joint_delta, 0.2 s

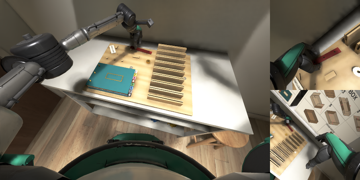R joints 120 69 -62 115 -89 105 -135, 413 -268 412, 0 0 -100, 100 0 0, 96, tips 15 -12 123, 21 106 124, 4 106 125, -13 107 122, -28 104 102. L joints 83 11 -77 54 57 -57 29, 686 2 54, -4 -1 -100, -95 30 3, 38, tips 14 -20 124, 24 -73 125, 6 -74 125, -10 -41 66, -22 -39 59. Torso joints 233. Base. Head 1 52. Camera 131 1 446, 49 1 -87, 2 -100 0

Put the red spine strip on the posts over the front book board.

R500500500500500500501500 L494504493508482518500501t500500500r500500500l501500500 B500500500 E500500
